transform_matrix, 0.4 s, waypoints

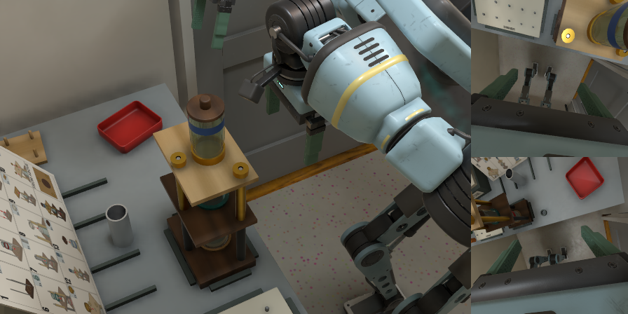R 417 -381 297, 34 24 -91, -5 -96 -28, 110. L 432 -19 364, 0 0 -100, 0 -100 0, 110. Camera 793 544 1066, -28 -59 -75, -90 43 -1
right matrix: 0.939 -0.049 0.341 0.417 -0.138 -0.960 0.244 -0.381 0.316 -0.276 -0.908 0.297; gripper: 0.110
left matrix: 1.000 0.002 0.000 0.432 0.002 -1.000 0.000 -0.019 0.000 0.000 -1.000 0.364; gripper: 0.110

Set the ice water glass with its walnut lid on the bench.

right matrix: 0.786 0.185 0.590 0.449 0.140 -0.983 0.121 -0.253 0.602 -0.012 -0.799 0.390
left matrix: 1.000 0.000 0.000 0.432 0.000 -1.000 0.000 -0.019 0.000 0.000 -1.000 0.364
